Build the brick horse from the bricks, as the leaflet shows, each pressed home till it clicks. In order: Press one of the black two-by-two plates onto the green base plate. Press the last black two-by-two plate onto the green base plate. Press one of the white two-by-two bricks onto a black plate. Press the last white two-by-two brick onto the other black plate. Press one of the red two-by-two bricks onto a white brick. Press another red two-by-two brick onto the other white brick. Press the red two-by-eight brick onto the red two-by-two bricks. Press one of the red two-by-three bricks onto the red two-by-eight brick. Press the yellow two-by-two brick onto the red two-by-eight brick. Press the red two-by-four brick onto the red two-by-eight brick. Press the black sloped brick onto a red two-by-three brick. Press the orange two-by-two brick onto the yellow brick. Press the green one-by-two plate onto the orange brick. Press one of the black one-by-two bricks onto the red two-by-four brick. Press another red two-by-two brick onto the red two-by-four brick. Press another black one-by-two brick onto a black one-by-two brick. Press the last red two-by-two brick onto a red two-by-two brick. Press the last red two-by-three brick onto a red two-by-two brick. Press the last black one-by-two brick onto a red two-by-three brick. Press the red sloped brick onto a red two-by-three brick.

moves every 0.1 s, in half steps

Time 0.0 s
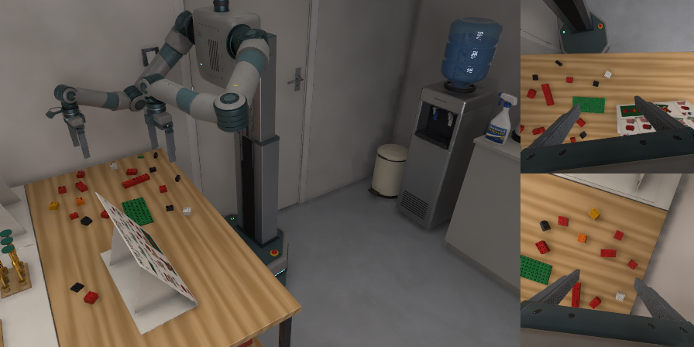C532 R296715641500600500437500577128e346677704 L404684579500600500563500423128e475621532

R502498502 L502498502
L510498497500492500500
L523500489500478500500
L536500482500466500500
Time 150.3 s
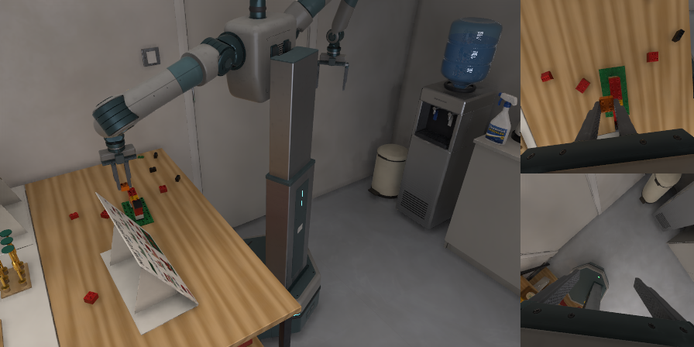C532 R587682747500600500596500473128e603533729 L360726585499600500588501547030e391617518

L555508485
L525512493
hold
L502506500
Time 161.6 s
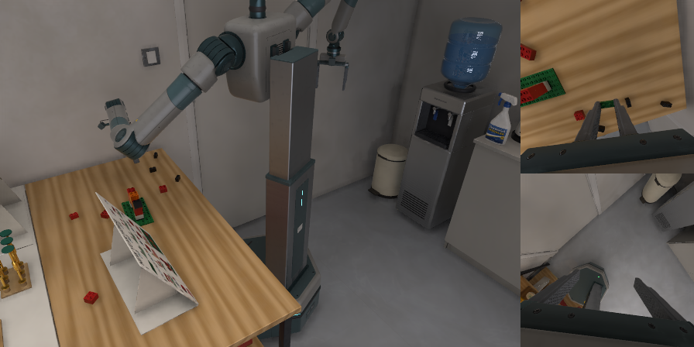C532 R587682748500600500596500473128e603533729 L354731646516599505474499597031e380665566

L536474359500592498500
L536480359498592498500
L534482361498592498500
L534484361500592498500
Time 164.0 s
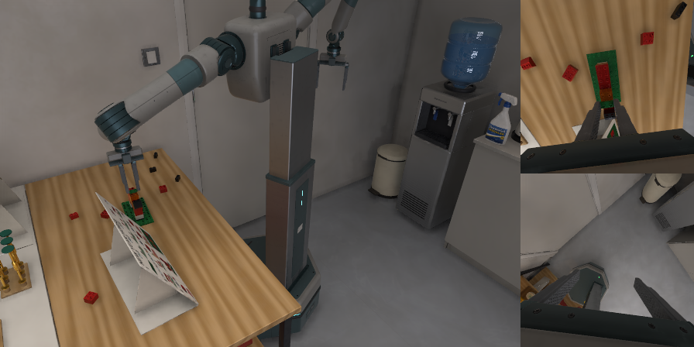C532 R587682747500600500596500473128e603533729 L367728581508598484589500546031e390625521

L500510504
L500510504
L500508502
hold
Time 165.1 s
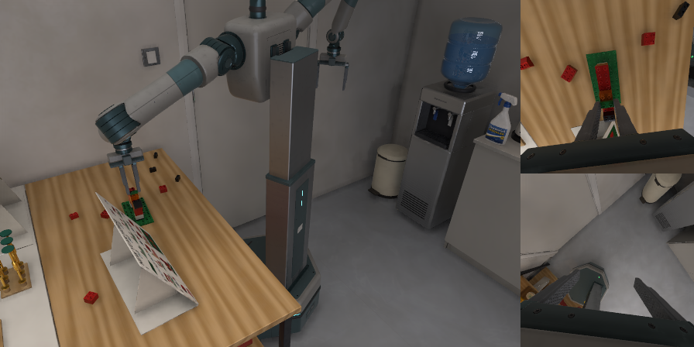C532 R587682747500600500596500473128e603533729 L368730582508598484589500546031e390626522

L500504498
L500506500
L500508500
L502512500
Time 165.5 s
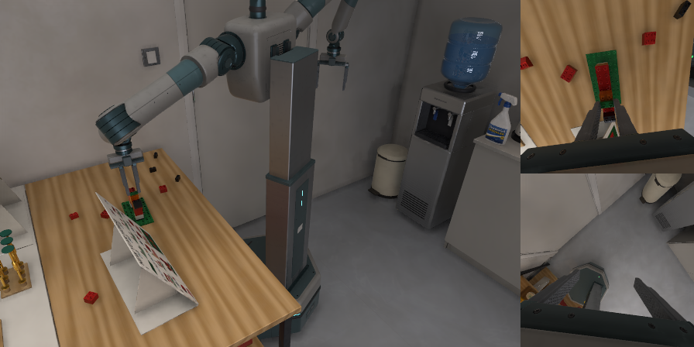C532 R587682747500600500596500473128e603533729 L368731582508598484589500546031e390627522

L502514498
hold
hold
L502504498
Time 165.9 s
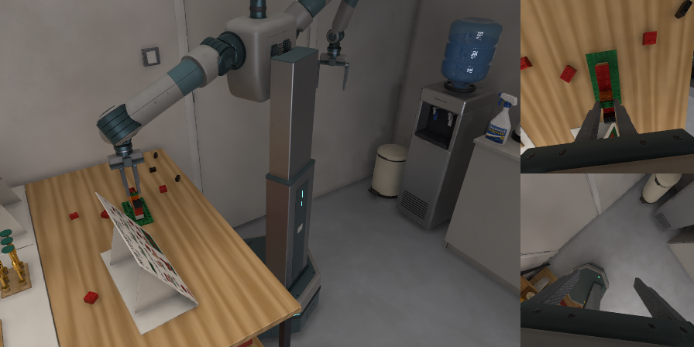C532 R588682747500600500596500473128e603533729 L368732582508598484589500546031e390627522

L502500500
L502498500
hold
hold
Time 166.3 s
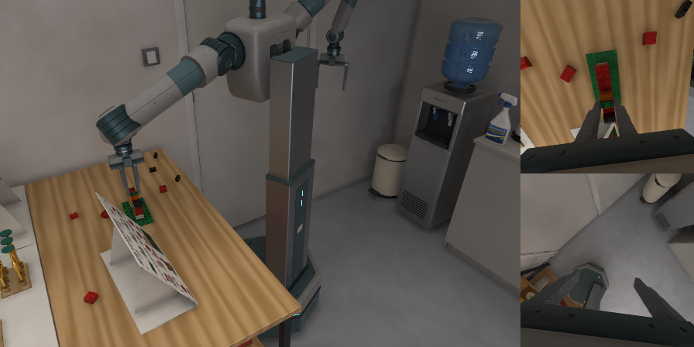C532 R587682747500600500596500473128e603533729 L368732582508598484589500546031e390627522

hold
L502498500500500500514
L500498500500500500513
hold
hold
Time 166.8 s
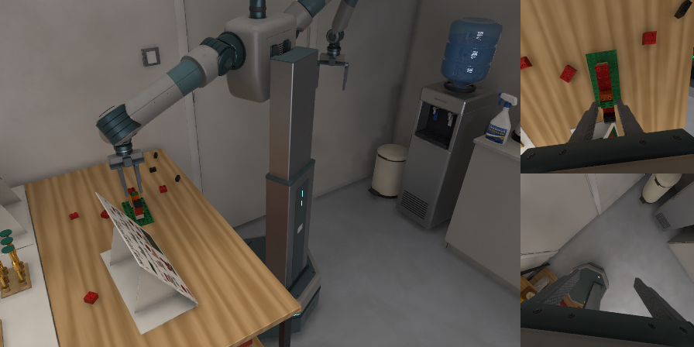C532 R587682747500600500596500473128e603533729 L368732582508598484589500546044e390627522

L500496500
L500478504
L500460514
L499458538502494500500
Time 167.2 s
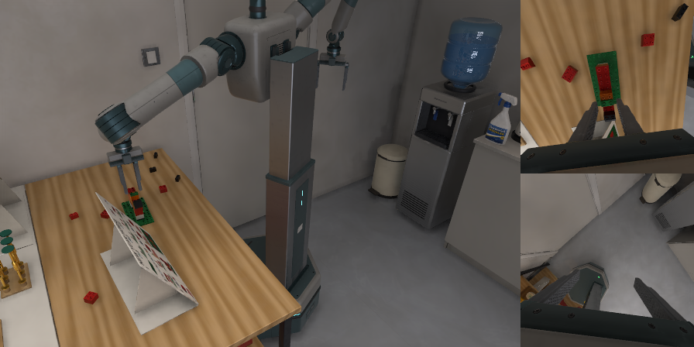C532 R587681747500600500596500473128e603533729 L367728583508599485589500546044e390626522

L496472567502488500500
L495488597504478502500
L490498620504470502510
L490504634504464503500
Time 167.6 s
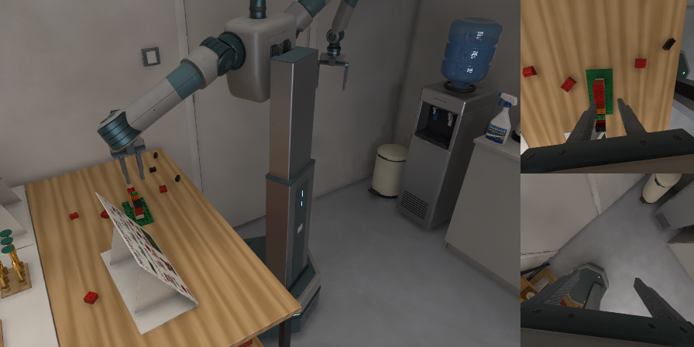C532 R587682747500600500596500473128e603533729 L366726599509599488582499558054e387635528

L488508638504462503500
L490510640502462504500
L490512638503460506500
L490514638505460505500
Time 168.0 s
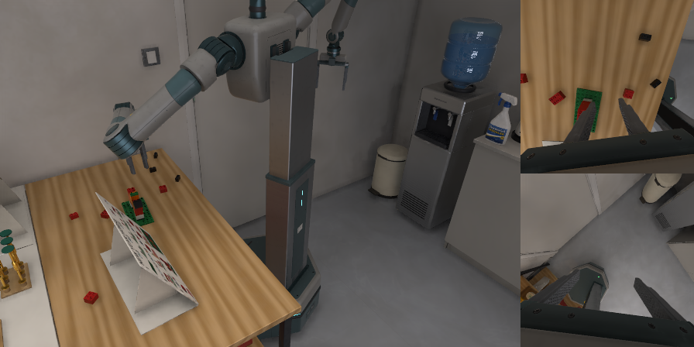C532 R587682748500600500596500473128e603533729 L365728623509599492566500575054e383652545

L490516636505462505500
L488520636505462505500
L490524636503462506500
L488528634503462508500
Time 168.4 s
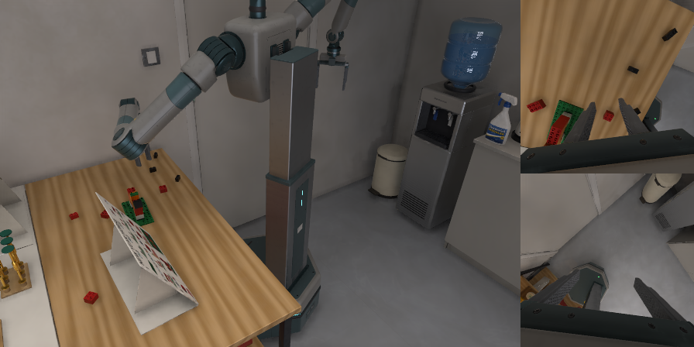C532 R587682748500600500596500473128e603533729 L363732646508600496548500588054e380664564

L490530634503462508500
L488532632503462508500
L489536630503464508500
L489538630503464508500
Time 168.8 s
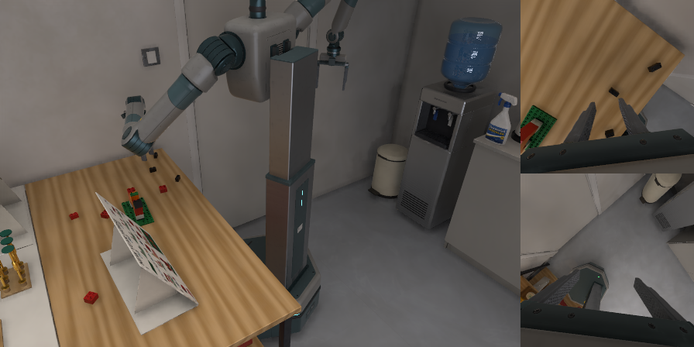C532 R587682748500600500596500473128e603533729 L361738668506600498527500596054e381673585

L489542628503464508500
L489544628503464508500
L489546626501464508500
L489546624501466506500
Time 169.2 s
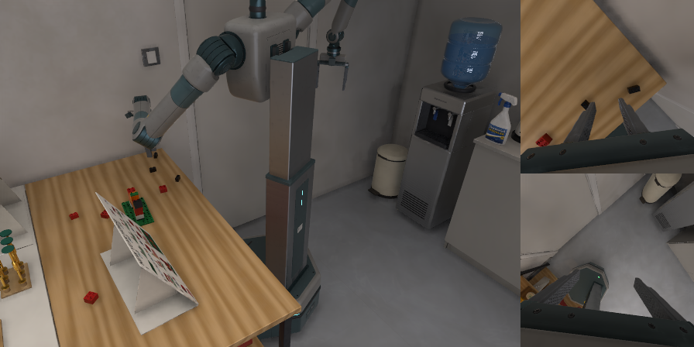C532 R587682748500600500596500473128e603533729 L359745690503600499506501600054e384677607

L490544616501470506500
L489536596503480506500
L492528571
L495516541
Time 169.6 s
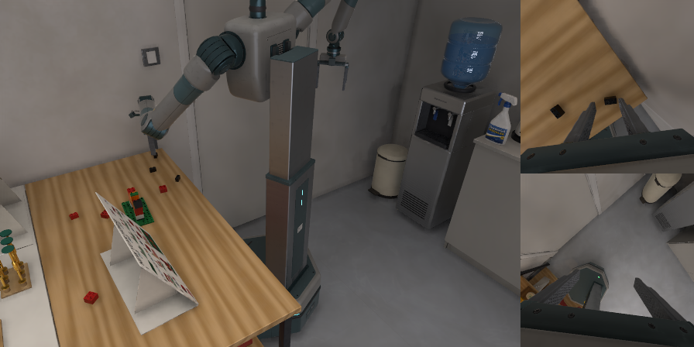C532 R587682748500600500596500473128e603533729 L358752706501600500495500600054e387676626

hold
hold
hold
L500498498500500500500
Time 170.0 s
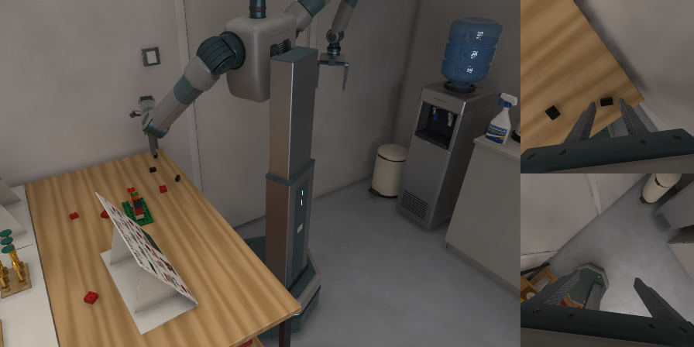C532 R587682748500600500596500473128e603533729 L358752708500600500495500600054e388676628

hold
hold
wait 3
L500498496
hold
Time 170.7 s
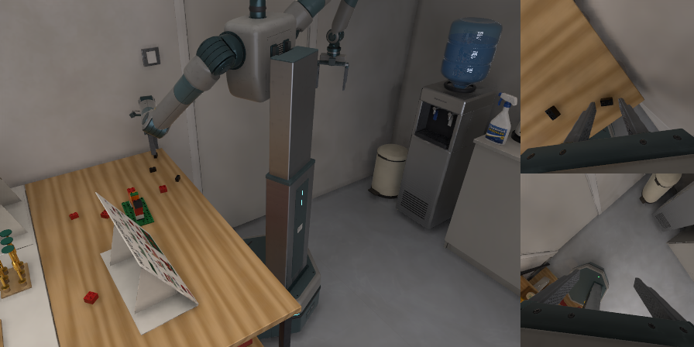C532 R587682748500600500596500473128e603533729 L358752708500600500495500600054e388676629

L500498496
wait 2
L502516496
L503532496
L503536496
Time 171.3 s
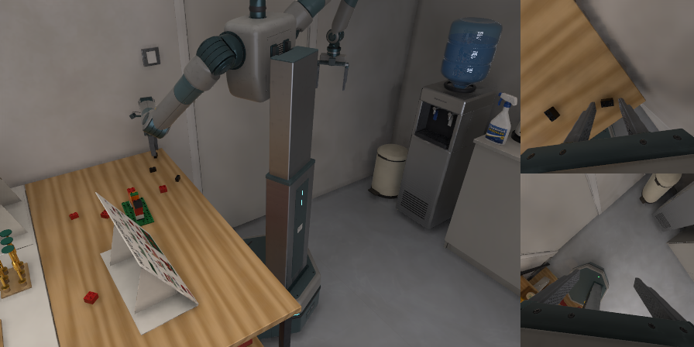C532 R587682748500600500596500473128e603533729 L358754707500600500495500600054e388676629

L502526496
L502514498
hold
hold
